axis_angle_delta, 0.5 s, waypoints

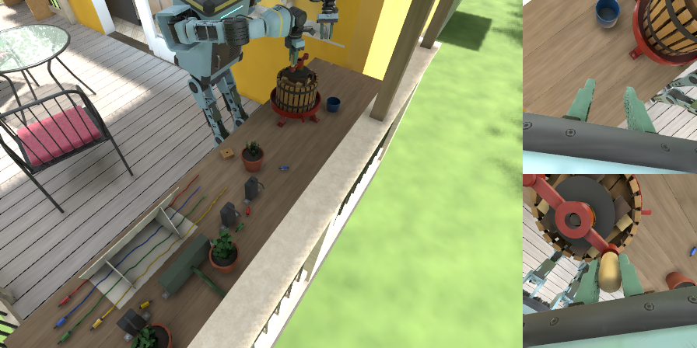R 460 49 370, 1 1 -100, 87 -49 0, 26. L 444 451 319, 27 -33 -90, -77 -64 0, 40. Base. Camera 1121 -1160 1168, -36 51 -78, 82 58 0

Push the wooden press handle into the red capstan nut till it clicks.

right position: -0.1 -0.1 -0.9; rotation: 0.38 0.92 -0.01 0.1; gripper: 0.0
left position: 0.0 0.0 0.0
base: 0.0 0.0 0.0
